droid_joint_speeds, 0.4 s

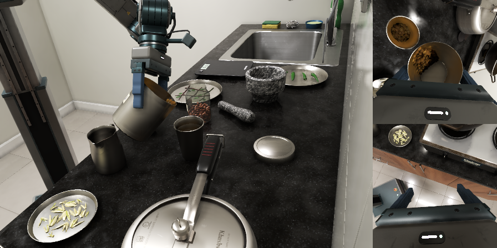R joints 39 13 77 40 -102 117, 719 -253 226, 22 47 -86, 93 -36 4, 110. L joints 10 38 102 54 -81 -120, 584 398 171, 43 -30 -85, 65 -55 52, 99. Torso joints 920. Camera 1198 309 472, -83 23 -51, 32 94 -11

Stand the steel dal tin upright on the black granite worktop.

[0.00, 0.00, 0.00, 0.00, 0.00, 0.00, 0.00, 0.07, -0.07, 0.05, -0.17, -0.12, -0.02, 0.19, 0.000]
